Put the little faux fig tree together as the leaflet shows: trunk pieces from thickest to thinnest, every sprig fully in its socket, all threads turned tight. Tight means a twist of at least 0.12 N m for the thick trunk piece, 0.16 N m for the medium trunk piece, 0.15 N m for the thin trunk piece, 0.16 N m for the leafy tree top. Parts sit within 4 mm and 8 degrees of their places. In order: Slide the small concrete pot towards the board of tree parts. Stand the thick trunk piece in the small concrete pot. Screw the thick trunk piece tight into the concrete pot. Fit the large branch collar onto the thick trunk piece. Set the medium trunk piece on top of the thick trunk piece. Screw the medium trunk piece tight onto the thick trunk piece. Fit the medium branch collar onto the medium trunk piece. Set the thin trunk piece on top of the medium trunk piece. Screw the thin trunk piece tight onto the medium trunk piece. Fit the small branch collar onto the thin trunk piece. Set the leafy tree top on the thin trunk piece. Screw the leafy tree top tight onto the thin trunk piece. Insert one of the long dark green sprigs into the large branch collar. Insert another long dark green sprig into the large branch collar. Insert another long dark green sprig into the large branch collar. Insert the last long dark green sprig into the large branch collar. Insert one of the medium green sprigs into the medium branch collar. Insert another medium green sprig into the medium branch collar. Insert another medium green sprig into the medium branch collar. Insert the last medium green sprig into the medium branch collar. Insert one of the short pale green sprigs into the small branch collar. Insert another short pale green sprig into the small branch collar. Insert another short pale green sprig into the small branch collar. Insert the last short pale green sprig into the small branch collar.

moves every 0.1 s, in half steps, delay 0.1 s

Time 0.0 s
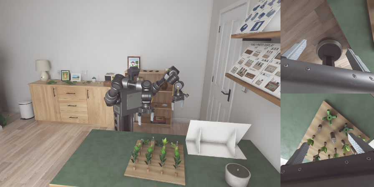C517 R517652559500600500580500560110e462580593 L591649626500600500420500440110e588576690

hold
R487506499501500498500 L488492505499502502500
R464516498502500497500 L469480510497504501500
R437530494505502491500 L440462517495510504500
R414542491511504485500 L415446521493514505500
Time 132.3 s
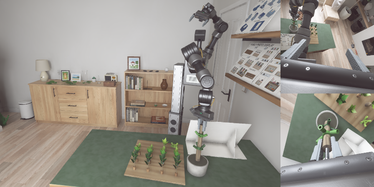C517 R600631494501600500450500587021e585517538 L619465640440559446421465550110e701465708

R501500502500620500500
R501500502500618500500
R501500502500618500500
R501500502500618500500
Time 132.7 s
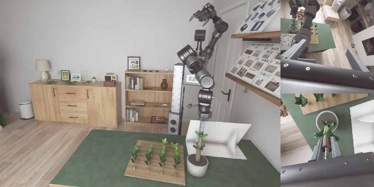C517 R600631494501600500532500595021e579521539 L619465640440559446421465550110e701465708

R501500502500616500500e487518500
R501500502500618500500
R501500502500618500500
R501500502500594500500
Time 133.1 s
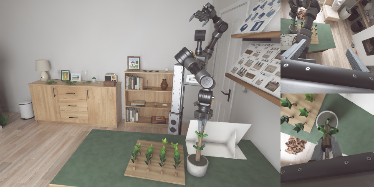C517 R600631494500600499592500540021e576525540 L619465640440559446421465550110e701465708

R501500502500548500500
R501500502500514500500
hold
hold
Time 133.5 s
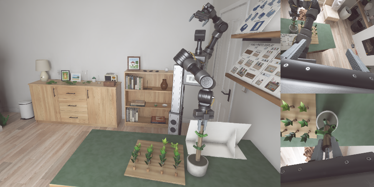C517 R600631494500600499600500509021e574527540 L619465640440559446421465550110e701465708

R501500502500450500511
R501500502500400500500
R501500502500376500500
R501500502500376500500
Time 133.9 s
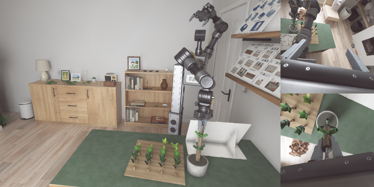C517 R600631494500600500586500551029e575525540 L619465640440559446421465550110e701465708

R500500500500376500500
R500500500500376500500
R500498500500374500500e528474496
R501498502500374500500
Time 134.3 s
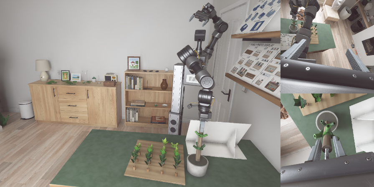C517 R600632494501600500515500599032e579522539 L619465640440559446421465550110e701465708

R501498502498374501500
R502498499498376501500
R500498500500374500500
R500500500500374500500
